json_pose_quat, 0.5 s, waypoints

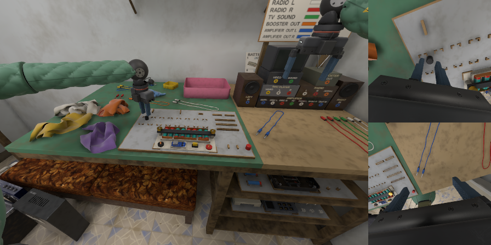R 727 -305 1087, 0 0 -100, 0 -100 0, 110. L 697 337 875, 0 0 -100, -39 -92 0, 28. Base. Camera 147 19 1231, 80 17 -57, 21 -98 0
{"right": {"position": [0.727, -0.305, 1.087], "rotation": [0.001, 1.000, 0.000, -0.001], "gripper": 0.110}, "left": {"position": [0.697, 0.337, 0.875], "rotation": [0.000, -0.980, 0.199, -0.002], "gripper": 0.028}, "base": [0.000, 0.000, 0.000]}

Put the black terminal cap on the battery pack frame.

{"right": {"rotation": [0.000, 1.000, 0.000, -0.001]}, "left": {"position": [0.695, 0.336, 0.852]}}
